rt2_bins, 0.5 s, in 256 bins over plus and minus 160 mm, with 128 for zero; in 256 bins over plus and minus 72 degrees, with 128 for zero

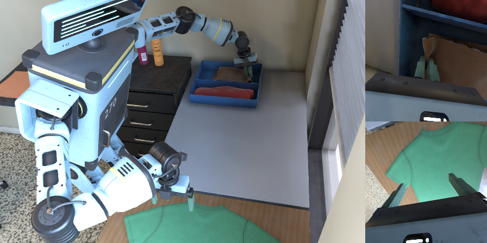R 399 -295 161, 0 -1 -100, 100 0 0, 110. L 520 634 39, 23 0 -97, -97 -4 -23, 8. Base. Camera 670 -860 1038, -26 71 -66, 96 27 -8

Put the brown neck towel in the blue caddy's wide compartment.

0 128 128 128 128 128 128 1 135 129 122 128 128 128 190 128 128 128
